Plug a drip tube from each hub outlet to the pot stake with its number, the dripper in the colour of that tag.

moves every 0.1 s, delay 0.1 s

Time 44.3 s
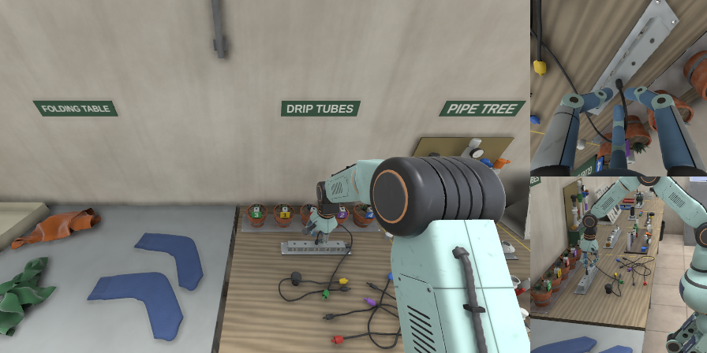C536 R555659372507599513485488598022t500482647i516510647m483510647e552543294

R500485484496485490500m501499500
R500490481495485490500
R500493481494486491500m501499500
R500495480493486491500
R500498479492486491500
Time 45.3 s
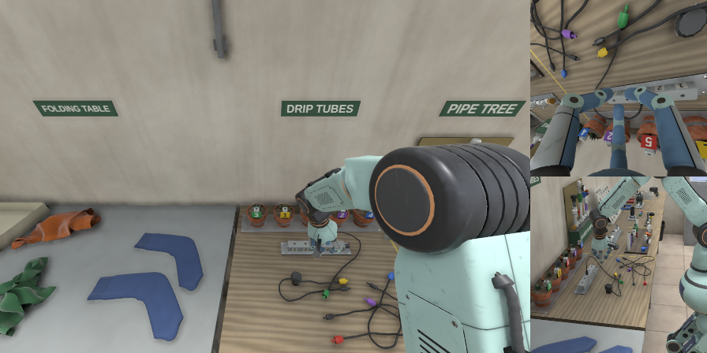C536 R556652351537593503437523574020t500482647i516509647m484509647e545536285

R500506483492487491500
R500507484491487491500
R500510485491488491500
R499512487491488491500
R499513488491487491500
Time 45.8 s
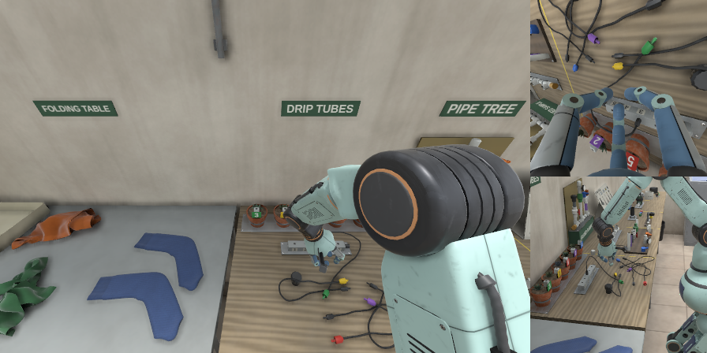C536 R557655343550586500428542555020t500482647i516509647m484509647e541537286

R500514489491487492500
R500515491490487491500
R500516493491487491500
R499517494491487491500
R499516493491488491500
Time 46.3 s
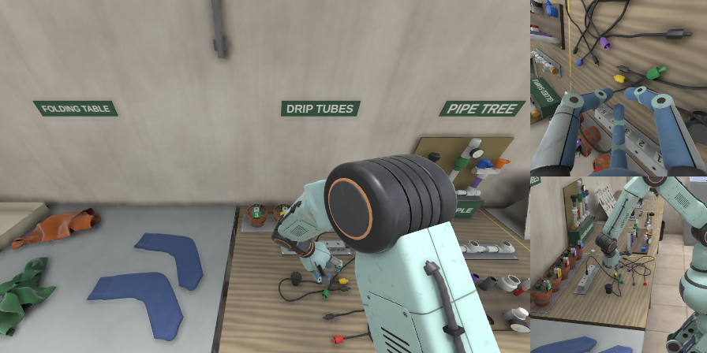C536 R557663337565576500427563525020t500482647i516509647m484509647e533545293

R499516493491487491500
R500516494491488492500
R500513495493490494500
R500508497495493495500
R500504498
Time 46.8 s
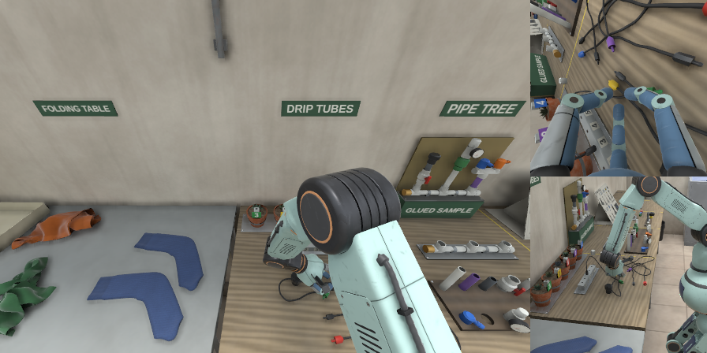C536 R557671334575566504434575499020t500482647i516509647m484509647e527552298

R500503499499499499500
hold
hold
hold
R502500498500498501500t500489500i510505500m490505500
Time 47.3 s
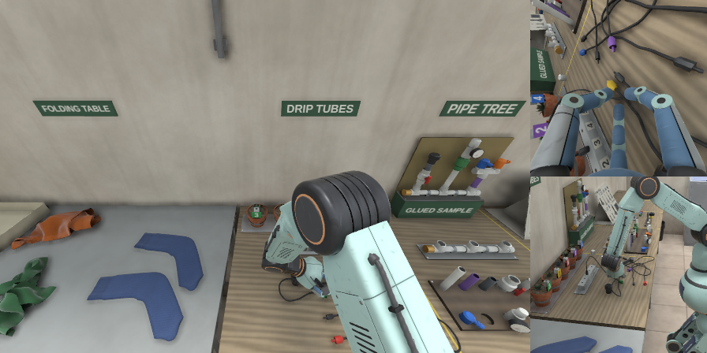C536 R557672334577564504436577496020t500482647i516509647m484509647e527553298

R506500497500496503500t500480500i517510500m483510500
R510500496499494504500
R512501495499492504500
R513501495499491505500
R513501495499491505500
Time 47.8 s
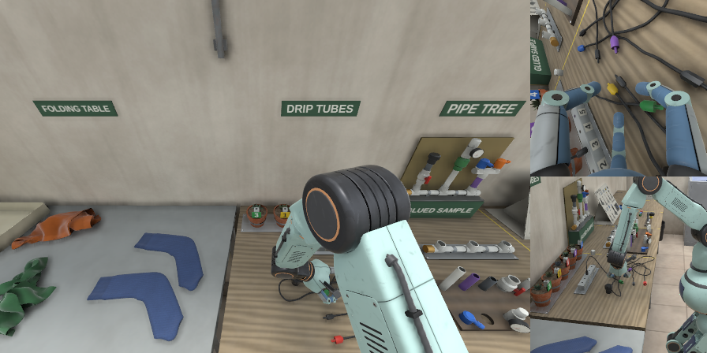C536 R562672332571569513432572487059t500462647i532519647m468519647e532548295

R513501495499492505500
R513501494499491505500
R513501494498491505500
R512501495498492505500
R512503496499492505500
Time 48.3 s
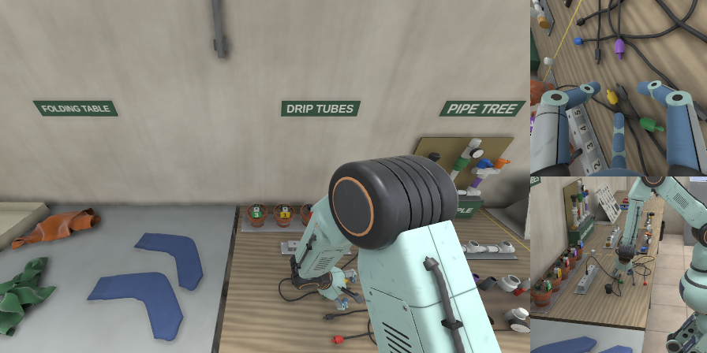C536 R569673329561576521429565474060t500462647i532519647m467519647e539542292

R511505496499493504500
R507509497499496503500
R503511499500498502500
R502511499
R501507500
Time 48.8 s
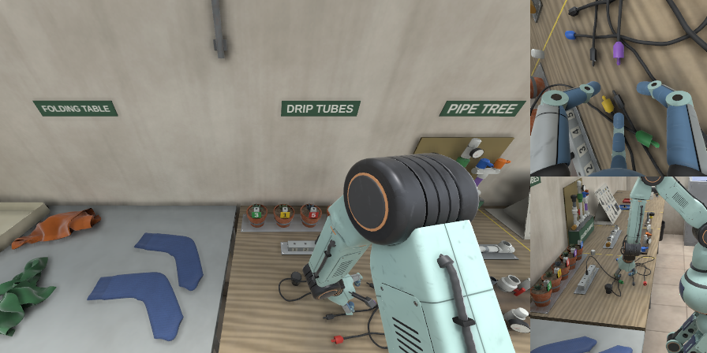C536 R572678328556579525428561468060t500462647i532519647m467519647e543544294

R501504500
R500501500
R500500500
hold
hold
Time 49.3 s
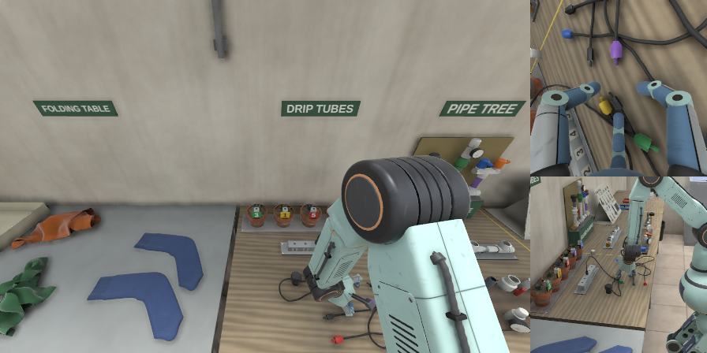C536 R572679328556579525428561468060t500462647i532519647m467519647e542544295

R498501499500503499500t500506500i494496500m505497500
R497501498500506499500t500512500i489493500m511494500
R496501498500508499500t500512500i489493500m511494500
R496501498500508498500t500513500i489493500m511494500
R496501498500507498500t500503499i495497498m504497498
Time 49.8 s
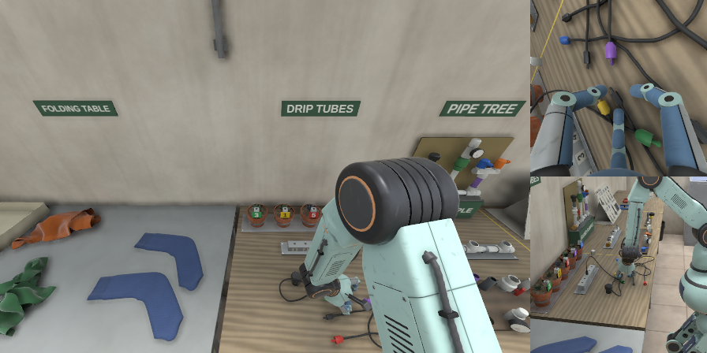C536 R571679328559578520426562475037t500474647i523513647m477513647e541545295

R496501498500507499500t500512495i484491492m515491493
R496501498500508499500t500503499i495497498m504498498
R496501498500508499500t500512496i486492494m514492494
R496501499501507499500t500517491i480489487m520489487
R497501499500507499500t500499501i501501502m499501502
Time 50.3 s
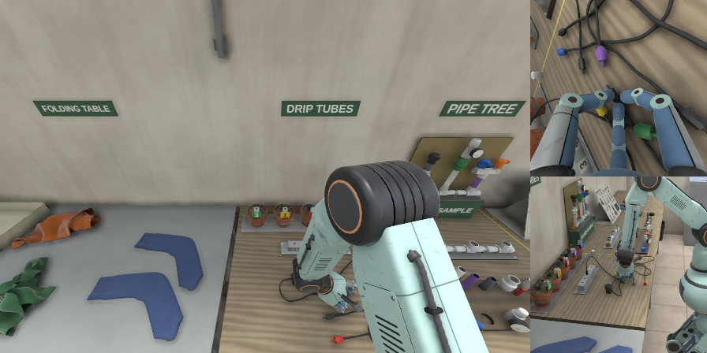C536 R569680326563577511425564487000t500490641i505502640m493503640e537548297

R498501499500508499500t500503499i494497498m506497498
R497502499500508499500t500492504i508505505m493505505
R497501499500507499500t500494504i509506505m492505505
R497501499500507499500
R498501498500507499500m496503502
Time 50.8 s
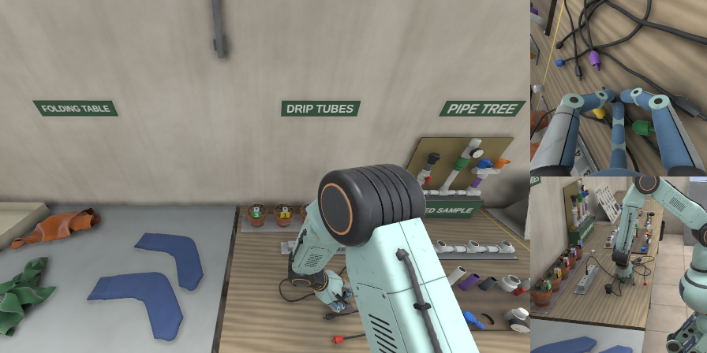C536 R567680325566575502425566498016t500483646i513508646m486508646e536550299

R498501497500507499500m498502501
R499502498500504499500
R500502500
hold
R501501500m499503501
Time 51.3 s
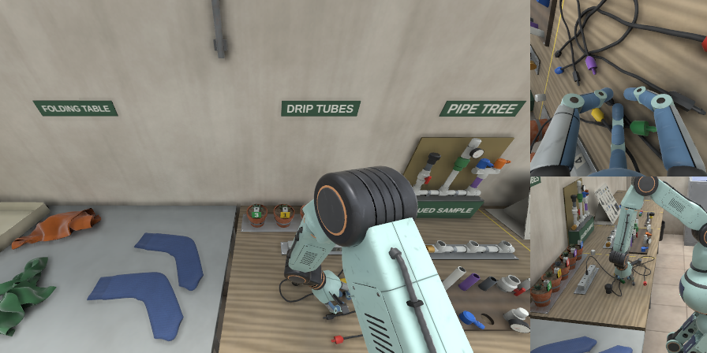C536 R567681324567575498425567502019t500482647i515509647m485507646e535552300

hold
Rm499504501
Ri501500500
R501497500
R501493501m499504501
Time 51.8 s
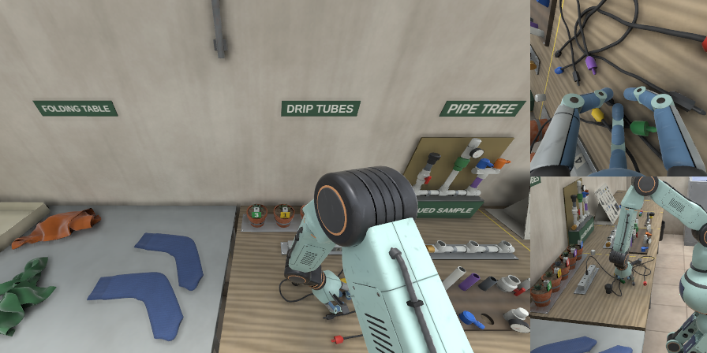C536 R567680324566575498425567502020t500482647i516509647m484509646e535551299

R501492505500499501500
R501493508500498502500m500500501
R502497510500498502500m500498500
R502500509500497502500
R501501506
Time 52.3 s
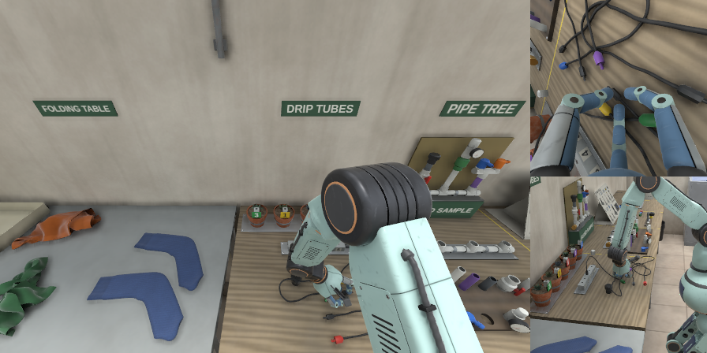C536 R567678328565576500424565500021t500482647i516509647m484510647e537549298

hold
hold
hold
hold
R500504501
R501508501
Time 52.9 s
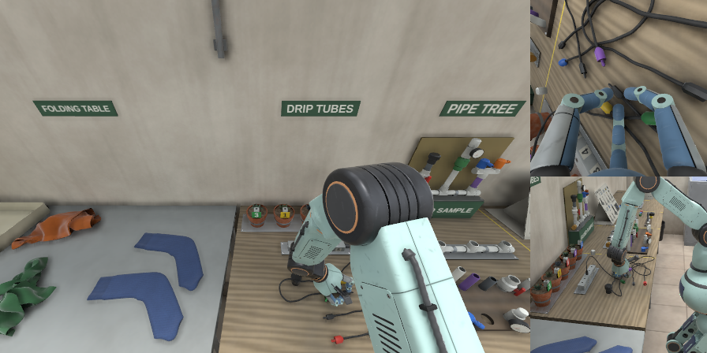C536 R568678329564577501423564499020t500482647i516509647m484509647e537549298

R501508501
R500506500
hold
R500502500m501501500
Ri500501500
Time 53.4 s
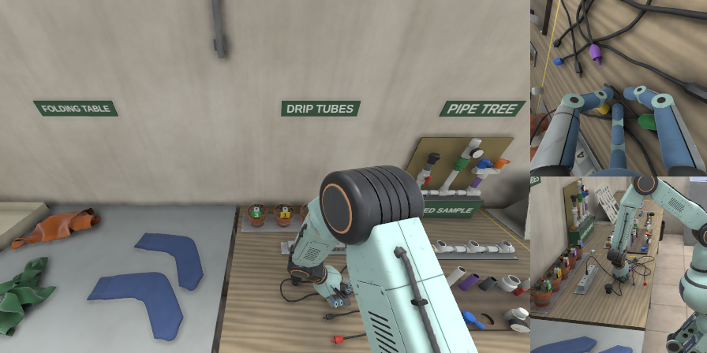C536 R568681329564577501423564499020t500482647i516508646m484508647e537551300

Rm501502500
hold
Rt500489500i492497501m508497501
Rt500486500i490496499m511496498
Rt500486500m509497498
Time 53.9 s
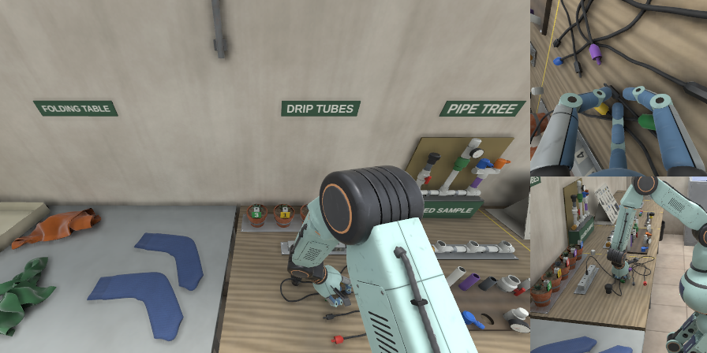C536 R568681329564577501423564499018t500477647i513506647m487506647e537551300

Ri494498498m506498497
hold
hold
hold
hold
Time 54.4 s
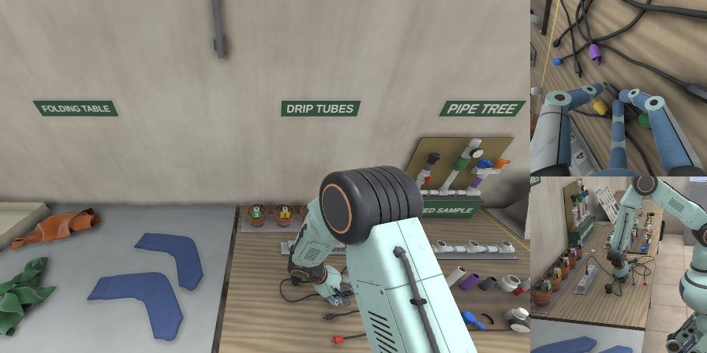C536 R568681329564577501423564499019t500466647i508504646m491504646e537552300

hold
hold
hold
R502489497
R505478493
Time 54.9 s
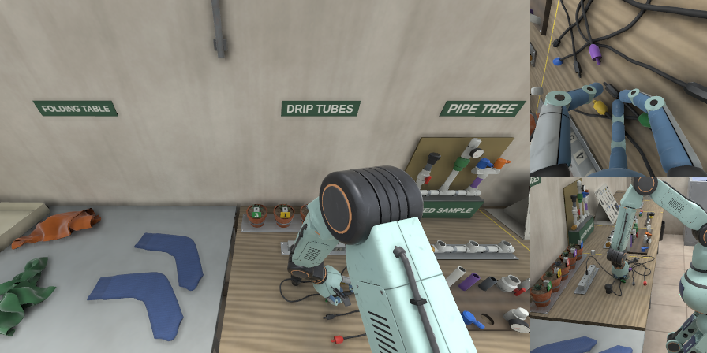C536 R568680329564577501423564499019t500466647i508504646m491504646e538550299

R508469490502502502500
R509466489504504504500
R509468491507507507500
R507475493509510509500
R505477496510511510500
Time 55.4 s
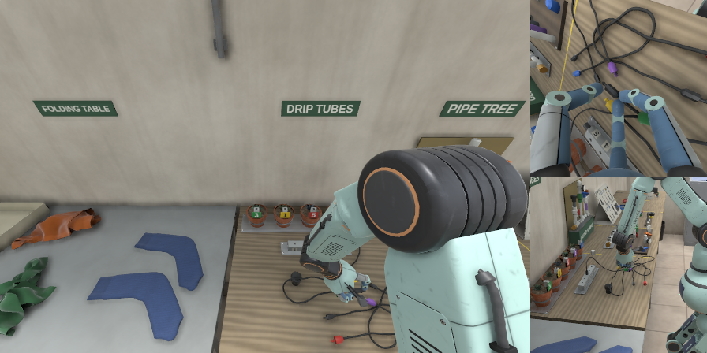C536 R572664324556583503418555513019t500466647i508504646m491504646e545534284

R504477499511510510500
R503477502512510510500
R502479505512510510500
R501480509512509510500
R500480512512508509500
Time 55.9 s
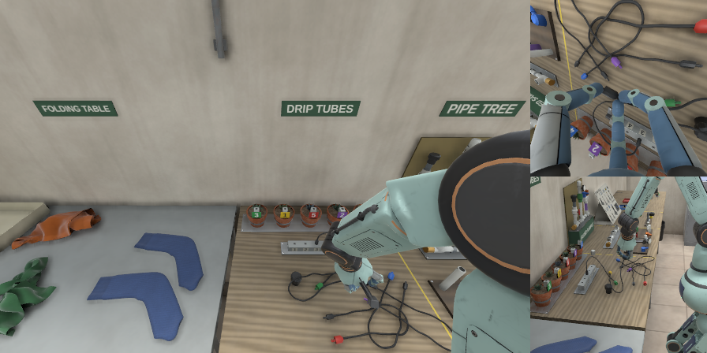C536 R573652326541590514414533539019t500466647i508504646m492504646e552524268

R497482515512508510500
R496484517513508510500
R496485521513508510500
R495486523513508511500
R494487525513508512500
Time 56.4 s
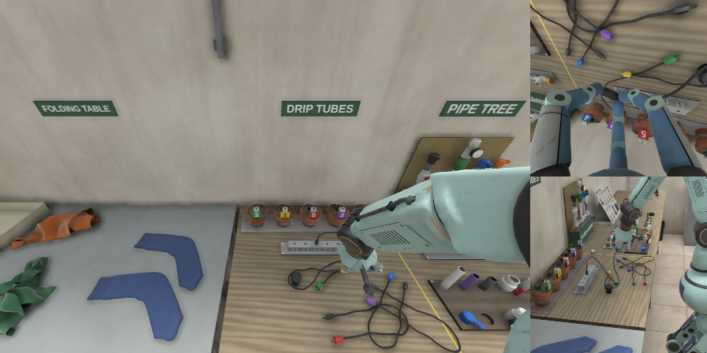C536 R571644335529591529417509555019t500466647i508504646m492504646e553521261

R493487525513507511500
R493488526513507511500
R493488527513507512500
R493488528513506512500
R493487528513506511500
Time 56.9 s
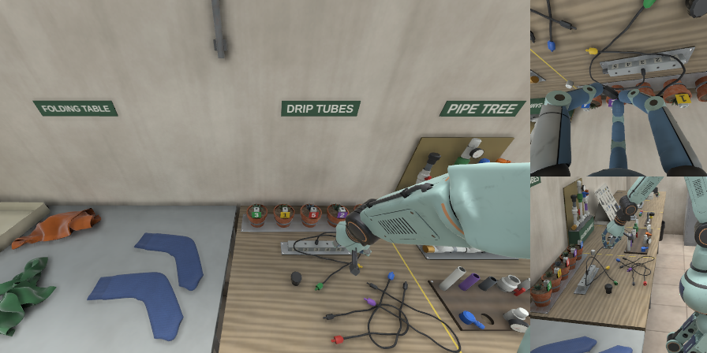C536 R566636352513586549428474564019t500466647i508504646m492504646e555520259

R493487529513506511500
R492487530513507512500
R491488529513506512500
R489489529512505512500
R484496528511504513500
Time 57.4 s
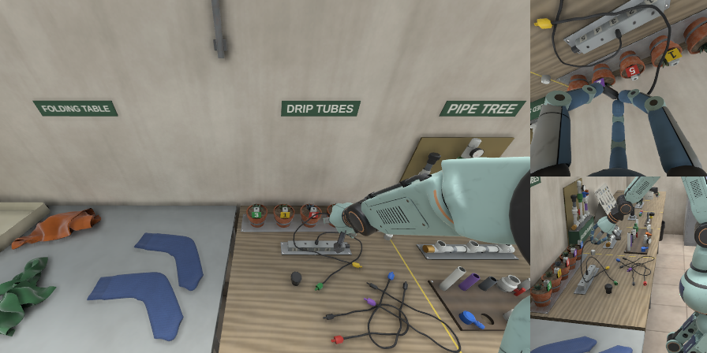C536 R562629368502574567445445562019t500466647i508504646m492504646e555522264

R478504527510504514500t500501499
R476515517507504513500
R477523505504504512500t500501499
R479527495503504511500t500501499
R481527490502504510500
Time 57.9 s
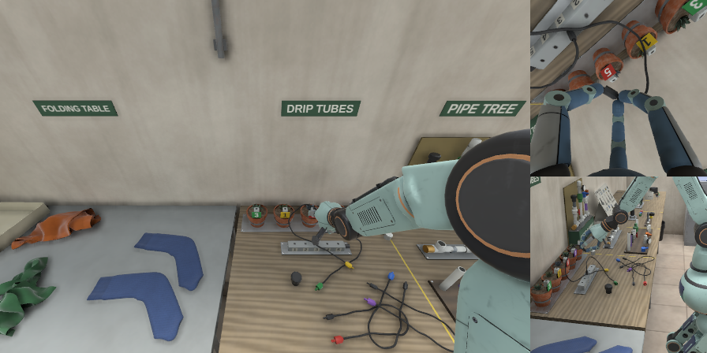C536 R549637375492565576465427559018t500467646i508504646m492504646e554528275

R482527489501504510500t500502500
R483527489500504509500t500502501
R484527489500504508500t500501502
R484527489500505508500
R483526489500505507500t500500501
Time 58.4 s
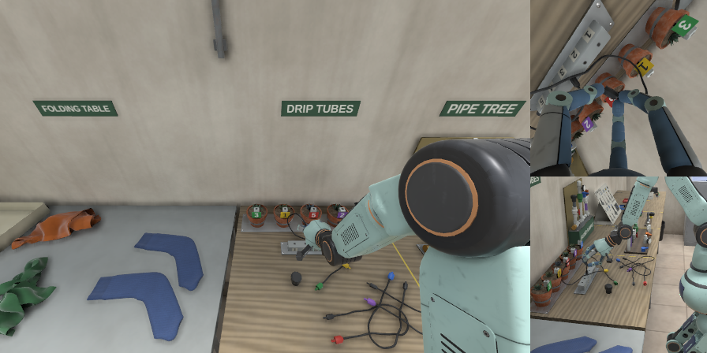C536 R540652370488562577482422560018t500468647i508504646m492504646e550534284

R483526489500504506500t500499500
R486521491500503504500t500498499
R491515494500501502500t500497498
R495508497500500501500t500499499
R498503499
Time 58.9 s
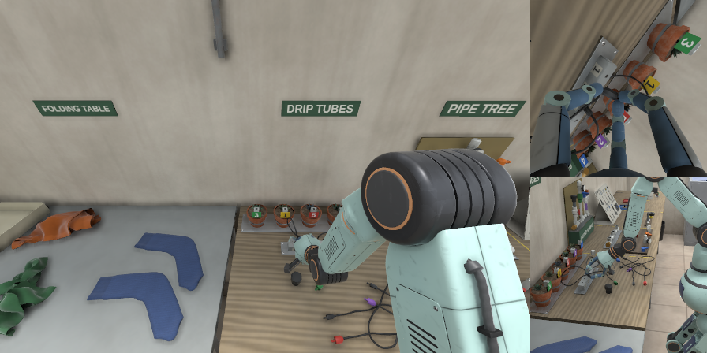C536 R534661366488562578490421561019t500465646i508504646m492504646e546540291

hold
hold
hold
R500500500
Rt500501500
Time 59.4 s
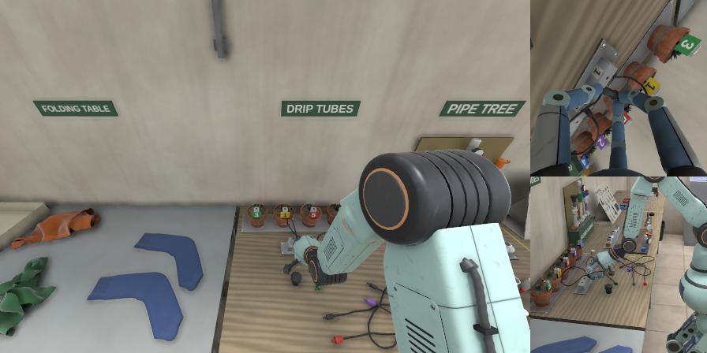C536 R533662366487562578490421561019t500465646i508504646m492504646e546540291

hold
hold
hold
Rt500489501i492496496m508496496
Ri494497496m507497496
